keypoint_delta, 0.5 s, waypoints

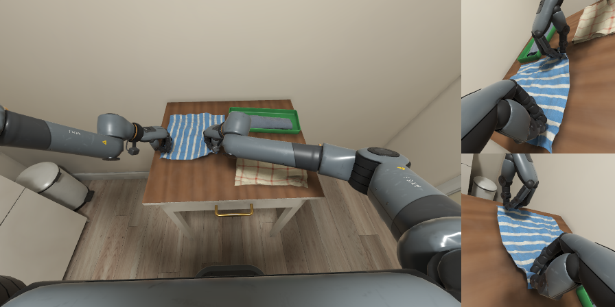R -67 592 457, -3 100 0, -69 -2 73, 0, tips 18 42 122, 24 58 124, 6 57 124, -13 53 121. L -260 593 450, 3 100 0, -71 2 -71, 0, tips 16 -42 123, 24 -52 125, 6 -52 123, -13 -51 121. Base. Head -2 54. Camera 1440, 0 81 59, 100 0 0

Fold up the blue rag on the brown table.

R500500500t501510496i499492497m500496499r500499500 L497505506478501483524497529t500520501i502481500m500481501r498481500 E499500
